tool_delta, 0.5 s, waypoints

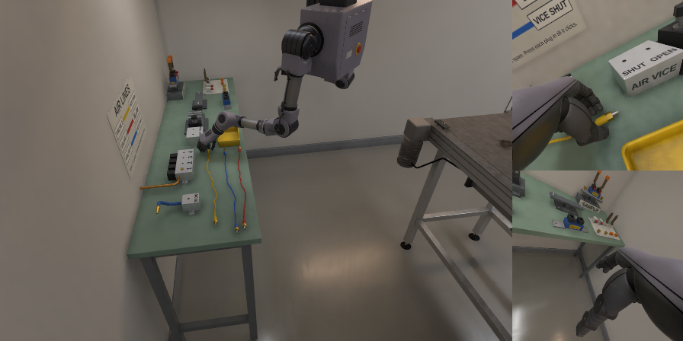R 150 738 1923, 0 100 0, -80 0 61, 96, tips 15 -12 123, 26 105 124, 5 106 125, -11 40 66, -27 38 59. L -290 886 1375, -7 98 18, 98 4 19, 30, tips 15 -25 124, 23 -70 125, 5 -69 125, -11 -40 66, -27 -38 59. Base. Camera 904, -2 60 80, 100 4 0

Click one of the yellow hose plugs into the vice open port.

R500500500500500500500t500500500r500500500l500500500 L499500507500500500496t499498500i500503500m500503500r500500500l500500500 B500500500
